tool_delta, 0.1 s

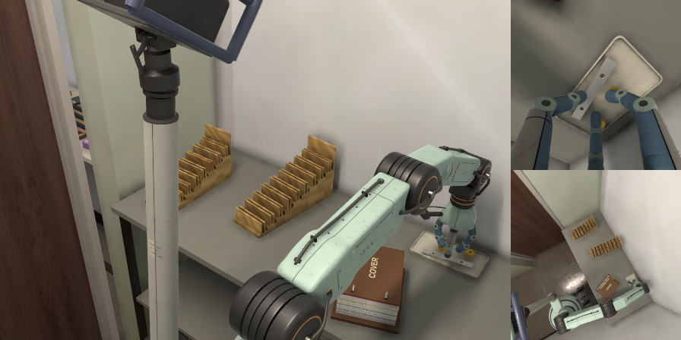R 530 910 1070, 0 100 0, 48 0 88, 33, tips 0 -24 146, 21 12 147, -21 12 147. Base. Camera 949, 0 53 85, 100 0 0

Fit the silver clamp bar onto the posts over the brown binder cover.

R500501514500500499500t500500500i500499500m500500500 B500500500
